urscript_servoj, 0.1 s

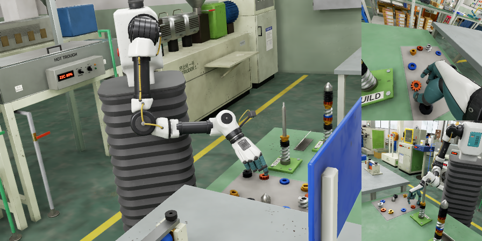R joints -14 13 98 -24 -61 97, 372 -386 38, 35 9 -93, 24 -97 0, 30, tips 15 16 124, 15 78 125, 6 43 74, -10 40 66, -21 39 60. Torso joints 410. Base. Camera 38 -1714 728, 4 94 -33, 99 -8 -11
servoj([-0.2372, 0.2289, 1.7129, -0.4273, -1.0665, 1.6856])
rq_move(175)
set_thumb([0.015, 0.016, 0.124])
set_index([0.015, 0.078, 0.125])
set_middle([0.006, 0.043, 0.074])
set_ring([-0.010, 0.040, 0.066])
set_little([-0.021, 0.039, 0.060])
set_torso([0.410])
set_base([0.000, 0.000, 0.0000])

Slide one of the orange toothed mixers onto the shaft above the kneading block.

servoj([-0.2077, 0.2121, 1.6194, -0.4573, -1.0037, 1.7106])
rq_move(189)
set_thumb([0.015, 0.022, 0.124])
set_index([0.015, 0.072, 0.125])
set_middle([0.006, 0.044, 0.073])
set_base([0.000, 0.000, 0.0001])
